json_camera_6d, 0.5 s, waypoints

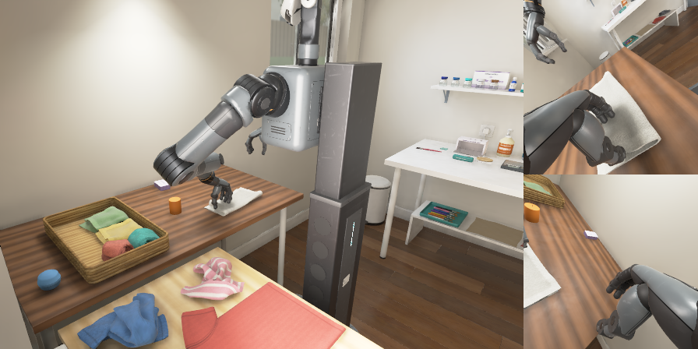R -25 -114 1612, -2 94 35, -96 -11 27, 50, tips 16 14 124, 27 80 125, 6 80 125, -16 80 121. L -171 119 1380, -2 93 36, -58 28 -76, 54, tips 17 -11 123, 27 -82 125, 6 -82 125, -16 -82 121. Base. Camera 1378, 2 -93 -36
{"right": {"position": [-0.025, -0.114, 1.612], "rotation": [-0.289, 0.332, -0.898, -0.957, -0.115, 0.265], "gripper": 0.050, "thumb": [0.016, 0.014, 0.124], "index": [0.027, 0.080, 0.125], "middle": [0.006, 0.080, 0.125], "ring": [-0.016, 0.080, 0.121]}, "left": {"position": [-0.171, 0.119, 1.380], "rotation": [0.814, 0.226, -0.535, -0.581, 0.284, -0.763], "gripper": 0.054, "thumb": [0.017, -0.011, 0.123], "index": [0.027, -0.082, 0.125], "middle": [0.006, -0.082, 0.125], "ring": [-0.016, -0.082, 0.121]}, "base": [0.000, 0.000, 0.000]}

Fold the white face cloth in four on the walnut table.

{"right": {"position": [-0.025, -0.114, 1.612], "rotation": [-0.289, 0.332, -0.898, -0.957, -0.115, 0.265], "gripper": 0.050, "thumb": [0.017, 0.014, 0.124], "index": [0.026, 0.080, 0.125], "middle": [0.006, 0.079, 0.125], "ring": [-0.015, 0.080, 0.121]}, "left": {"position": [-0.171, 0.124, 1.382], "rotation": [0.814, 0.226, -0.535, -0.581, 0.284, -0.763], "gripper": 0.054, "thumb": [0.016, -0.012, 0.123], "index": [0.027, -0.082, 0.125], "middle": [0.006, -0.082, 0.125], "ring": [-0.016, -0.083, 0.121]}, "base": [0.000, 0.000, 0.000]}
